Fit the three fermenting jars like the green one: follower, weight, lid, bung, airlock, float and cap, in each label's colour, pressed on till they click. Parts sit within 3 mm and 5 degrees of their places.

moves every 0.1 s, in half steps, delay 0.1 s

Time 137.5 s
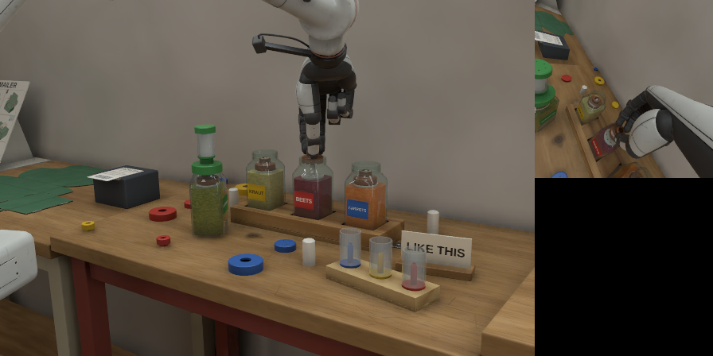C515 R519567533498600505505495600012t522551675i534586678m508583677r485561579l469560572e431470462

Rt500499500i500501500m500501500
Rt500499500i500502500
Rt500498500i500502500m500502500
Ri500502500m500502500
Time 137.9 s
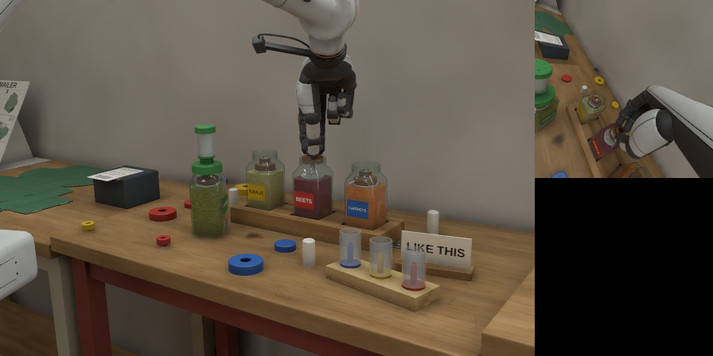C515 R519566533498600505505495600015t521550676i534587678m508584677r485561579l469560572e431470462

Rt500498500m500502500r500500501l500500501
Rt500497500m500503500r500499502l500500504
R497494497t500495501i500502500m500505501r500497509l501497507
R492476490500502500500t500490501i500508500m501510501r500498505l501496508
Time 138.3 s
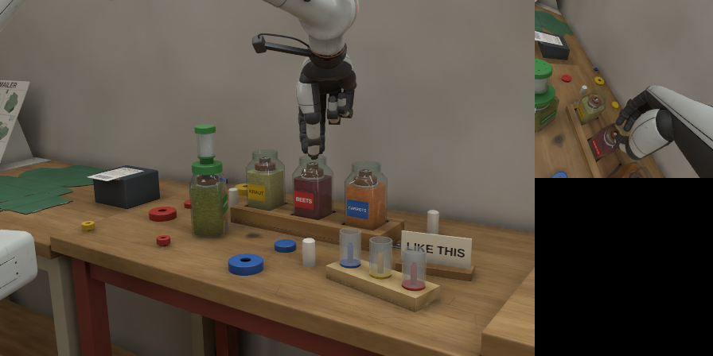C515 R519566533498600505505495600019t521547676i534589678m508586677r485561581l468560573e431470462

R482458477500506500500t500485501i499513500m501514501r501496506l501497506
R465468450499508498500t500482500i499517500m501517500r501498505l501500502
R451494427497508499500t500483500i500515500m500515500l501500502
R447516418497510499500r500500503l501500503
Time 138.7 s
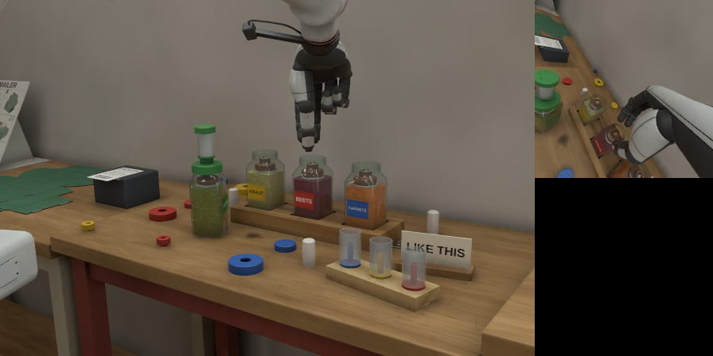C515 R515561527499600505509495599048t521533677i533601678m509601678r486556589l469556581e425464458

R446530418498510501500r499500502l500500502
R446538420496508501500r499501502l500500502
R450546423496506501500r500501502
R449552426496506501500
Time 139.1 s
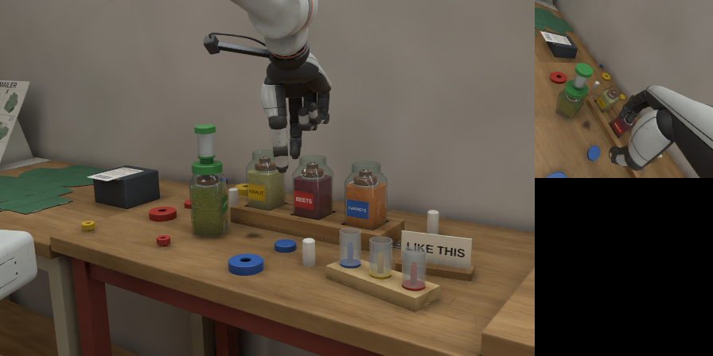C515 R504566509500600504516496599068t521522677i534611678m509611678r486556592l469556584e414456450

R452556429496508501500
R456560434497508499500
R457568435497506499500
R466572449496506501500
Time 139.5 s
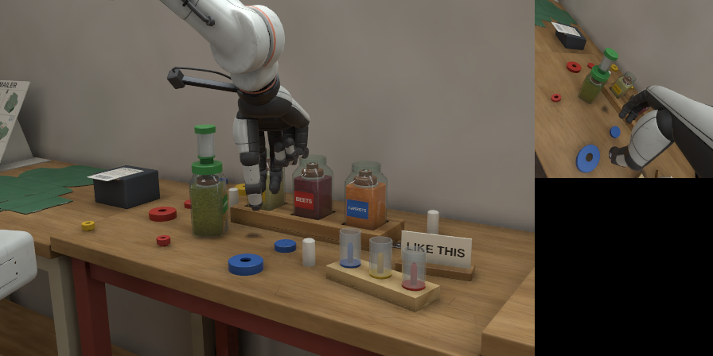C515 R493579493501600503522497598068t521521677i534611678m509611678r486557594l469556585e408454446

R473576459496506501500
R484562476498504501500
R491544489
R497524497497502499500
